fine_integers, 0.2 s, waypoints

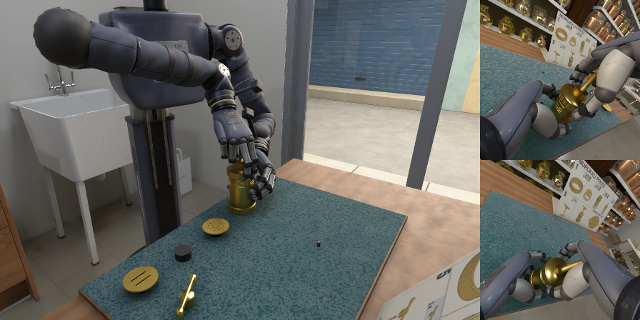R 487 -17 920, 2 1 -100, 98 -22 1, 60, tips 15 8 124, 24 83 125, 6 83 125, -10 42 56, -22 42 51. L 486 -14 864, 18 -90 -41, -98 -20 0, 51, tips 16 -14 124, 24 -79 125, 6 -80 125, -11 -43 56, -22 -42 51. Camera 1012 -408 1214, -74 55 -39, 60 80 -1
48722,-1724,91970,24482,19657,306,6017,1530,763,12443,2367,8256,12515,614,8303,12532,-991,4249,5612,-2206,4161,5137,48559,-1367,86445,16821,-13826,10958,5094,1558,-1365,12436,2366,-7947,12517,650,-7969,12545,-1057,-4300,5614,-2204,-4163,5073

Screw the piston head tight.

48669,-1749,91873,28380,13233,133,4563,1558,2199,12411,2283,7427,12457,600,7447,12416,-1002,4231,5618,-2157,4118,5179,48601,-1254,86457,16830,-13816,10969,3590,1780,-4278,11832,2322,-6458,12357,662,-6780,12289,-1078,-4327,5604,-2165,-4164,5070
